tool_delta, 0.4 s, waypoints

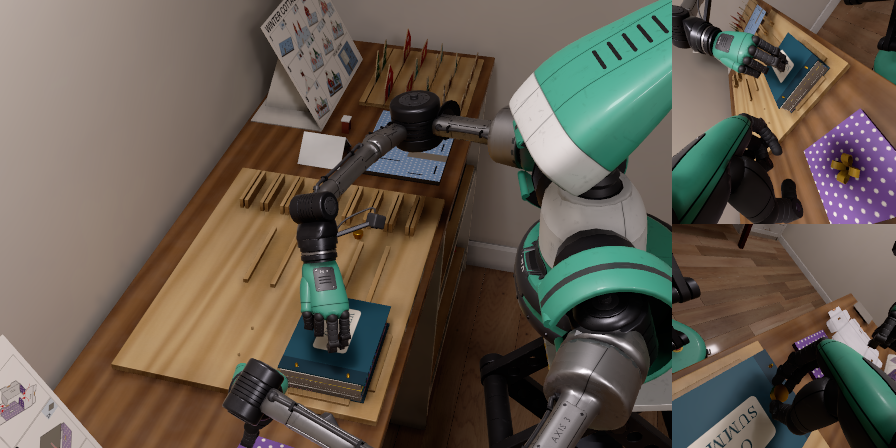R 1 1018 1050, 1 100 1, 18 1 -98, 14, tips 15 32 124, 24 61 126, 6 60 125, -10 43 56, -22 42 51. L -112 983 834, -29 95 7, -27 -1 -96, 18, tips 17 -23 107, 17 -70 108, 6 -44 74, -10 -40 66, -21 -39 59. Base. Camera 1923, 0 60 80, 100 0 0

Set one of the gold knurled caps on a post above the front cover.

R518547510500500474486t502513496i499492498m500493497r500500500l500500500 L500500500500500500499t500500500i501500500m500500500r500500499l500500499 B500500500
